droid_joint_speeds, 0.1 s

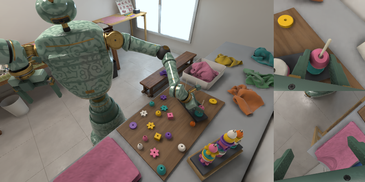R joints 126 32 -97 110 -99 110 -139, 398 -106 370, 0 0 -100, 0 100 0, 110. L joints 29 70 -39 88 48 -88 -57, 453 652 95, 23 70 -67, 95 -31 0, 36. Torso joints 347. Base. Camera 867 227 733, -72 10 -68, 22 97 -9

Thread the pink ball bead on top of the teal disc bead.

[0.01, 0.00, 0.00, 0.00, 0.00, 0.01, 0.00, 0.00, 0.05, -0.10, -0.20, -0.17, -0.16, 0.18, 0.06, 0.78, -0.003, 0.000, 0.000, 0.00]
